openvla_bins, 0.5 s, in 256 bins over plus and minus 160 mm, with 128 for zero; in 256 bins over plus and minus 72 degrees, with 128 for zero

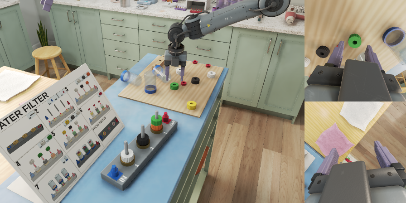R -467 -423 1097, -43 83 35, -42 -53 74, 94. L 102 -110 1142, 1 81 58, -99 -6 10, 55. Base. Camera 638, -1 -82 -58

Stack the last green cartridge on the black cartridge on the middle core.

128 128 128 128 128 128 255 129 151 144 128 129 129 149 128 128 128
